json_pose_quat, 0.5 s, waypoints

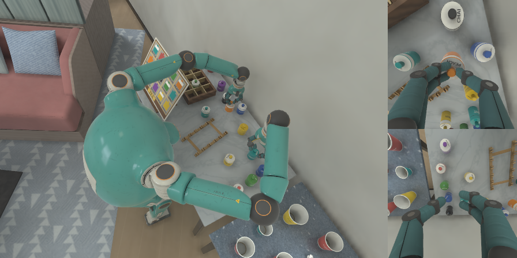R 440 -264 1109, -1 -1 -100, 0 100 -1, 25, tips 0 -21 145, 12 20 147, -12 20 147. L 623 118 909, 1 2 -100, 87 -49 0, 8, tips 0 14 145, 12 -10 147, -12 -12 146. Base. Camera -72 -479 1970, 32 42 -85, 87 -48 9
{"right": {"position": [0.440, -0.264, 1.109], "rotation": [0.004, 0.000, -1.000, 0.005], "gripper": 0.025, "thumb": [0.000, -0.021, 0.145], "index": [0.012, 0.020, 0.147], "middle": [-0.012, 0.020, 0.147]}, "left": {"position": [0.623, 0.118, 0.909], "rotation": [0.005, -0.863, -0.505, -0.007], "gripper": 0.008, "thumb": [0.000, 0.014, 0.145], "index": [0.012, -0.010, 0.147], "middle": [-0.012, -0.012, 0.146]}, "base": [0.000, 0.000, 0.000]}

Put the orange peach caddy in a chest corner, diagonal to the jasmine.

{"right": {"thumb": [0.000, -0.022, 0.145], "index": [0.012, 0.021, 0.147], "middle": [-0.012, 0.021, 0.147]}, "left": {"position": [0.612, 0.190, 0.939], "rotation": [0.006, -0.562, -0.827, 0.000], "gripper": 0.000, "thumb": [0.000, 0.004, 0.141], "index": [0.012, -0.003, 0.143], "middle": [-0.012, -0.004, 0.143]}}
